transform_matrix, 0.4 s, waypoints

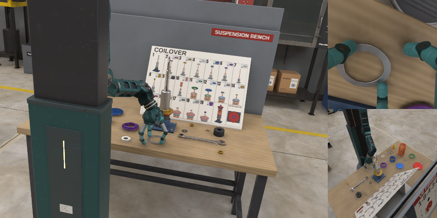R 302 -181 17, 0 0 -100, 12 99 0, 78, tips 0 -49 153, 36 21 152, -45 26 153. Base. Camera -967 -430 692, 92 15 -37, 19 -98 9
matrix: -0.993 0.121 0.002 0.302 0.121 0.993 -0.004 -0.181 -0.002 -0.004 -1.000 0.017; gripper: 0.078; thumb: 0.000 -0.049 0.153; index: 0.036 0.021 0.152; middle: -0.045 0.026 0.153
base: 0.000 0.000 0.000

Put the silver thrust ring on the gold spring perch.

matrix: -0.992 0.123 -0.001 0.302 0.123 0.992 0.000 -0.181 0.000 0.000 -1.000 0.015; gripper: 0.057; thumb: 0.000 -0.037 0.150; index: 0.027 0.015 0.149; middle: -0.028 0.016 0.150
